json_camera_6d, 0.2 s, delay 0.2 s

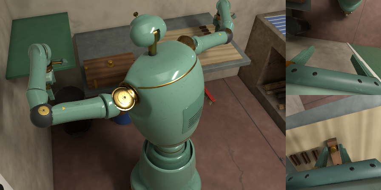R 516 -424 1875, 1 70 72, 23 70 -68, 32. L -427 -30 1283, 2 70 72, 18 70 -69, 110. Base. Camera 1124, -2 -69 -72
{"right": {"position": [0.516, -0.424, 1.875], "rotation": [0.972, -0.177, 0.154, 0.234, 0.697, -0.678], "gripper": 0.032}, "left": {"position": [-0.427, -0.030, 1.283], "rotation": [0.983, -0.142, 0.114, 0.182, 0.704, -0.687], "gripper": 0.110}, "base": [0.000, 0.000, 0.000]}

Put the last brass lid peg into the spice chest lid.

{"right": {"position": [0.516, -0.422, 1.876], "rotation": [0.972, -0.176, 0.154, 0.233, 0.698, -0.677], "gripper": 0.000}, "left": {"position": [-0.427, -0.030, 1.283], "rotation": [0.983, -0.142, 0.114, 0.182, 0.704, -0.687], "gripper": 0.110}, "base": [0.000, 0.000, 0.000]}
